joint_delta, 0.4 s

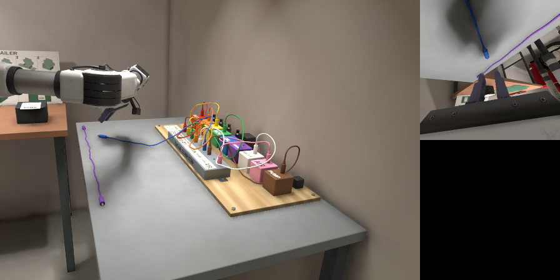R joints 7 89 -94 99 -53 74 104, 486 398 83, -61 20 -77, -31 -95 0, 21. Torso joints 630. Base. Camera 839 -816 443, 4 94 -33, 100 -2 6

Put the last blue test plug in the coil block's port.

R500489487500489487495500 T498
